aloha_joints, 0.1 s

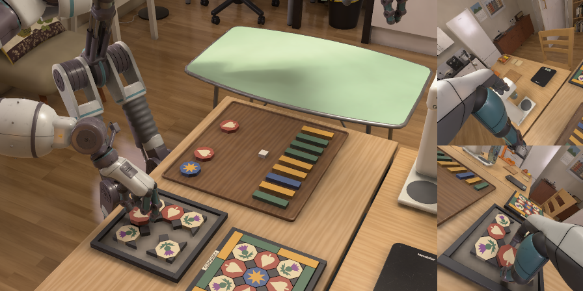R joints 44 72 -46 127 39 -50 38, 550 -287 48, 0 0 -100, 93 36 0, 34, tips 21 20 153, 21 94 154, 9 56 78. L joints 93 49 -31 106 58 -106 33, 740 325 499, 0 0 -100, -100 0 0, 119, tips 22 14 152, 30 -130 154, 6 -130 154. Torso joints 464. Camera 1594 -889 1135, -62 52 -59, 65 76 -1
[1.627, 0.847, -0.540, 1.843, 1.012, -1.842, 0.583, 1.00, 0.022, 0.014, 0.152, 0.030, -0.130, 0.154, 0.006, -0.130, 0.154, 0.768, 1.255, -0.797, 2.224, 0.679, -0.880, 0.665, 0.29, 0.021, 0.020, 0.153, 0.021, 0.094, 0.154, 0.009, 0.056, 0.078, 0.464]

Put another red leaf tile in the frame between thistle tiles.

[1.627, 0.847, -0.540, 1.843, 1.012, -1.842, 0.583, 1.00, 0.022, 0.014, 0.152, 0.030, -0.130, 0.154, 0.006, -0.130, 0.154, 0.759, 1.248, -0.801, 2.214, 0.665, -0.870, 0.665, 0.16, 0.023, 0.029, 0.152, 0.023, 0.085, 0.153, 0.009, 0.056, 0.078, 0.464]
